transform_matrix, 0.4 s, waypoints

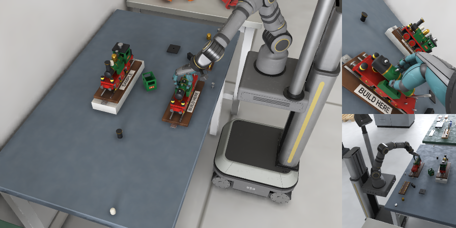R 383 358 115, 0 0 -100, 100 -2 0, 25, tips 12 21 104, 20 59 105, 5 59 105. Base. Camera 117 1343 1061, 21 -64 -74, -95 -30 -1
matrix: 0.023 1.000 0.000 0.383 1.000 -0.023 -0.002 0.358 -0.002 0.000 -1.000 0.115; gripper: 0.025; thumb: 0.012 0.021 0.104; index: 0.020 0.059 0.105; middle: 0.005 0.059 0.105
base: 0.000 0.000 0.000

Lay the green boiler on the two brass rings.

matrix: 0.022 1.000 0.000 0.383 1.000 -0.022 -0.001 0.358 -0.001 0.000 -1.000 0.112; gripper: 0.010; thumb: 0.014 0.042 0.097; index: 0.019 0.047 0.102; middle: 0.005 0.047 0.101
